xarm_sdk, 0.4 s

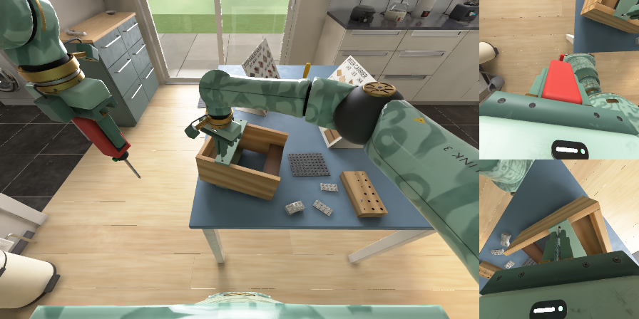R 510 56 218, 1 3 -100, 55 83 4, 6. L 402 273 377, 1 -2 -100, -26 -96 2, 42. Base. Head 0 50. Camera 128 0 635, 64 0 -77, 0 -100 0
right.set_servo_cartesian([509.6, 55.8, 218.1, 178.0, -0.5, 146.5])
right.set_gripper_position(47)
left.set_servo_cartesian([401.6, 272.9, 376.9, 179.1, -0.8, -15.4])
left.set_gripper_position(323)
base.move(0.0, 0.0, 0.0)
head.move(-0.1, 50.1)

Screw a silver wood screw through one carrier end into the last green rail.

right.set_servo_cartesian([509.0, 54.6, 208.5, 176.9, -0.8, 146.5])
right.set_gripper_position(0)
left.set_servo_cartesian([401.4, 272.9, 377.9, 179.1, -0.8, -15.3])
left.set_gripper_position(246)
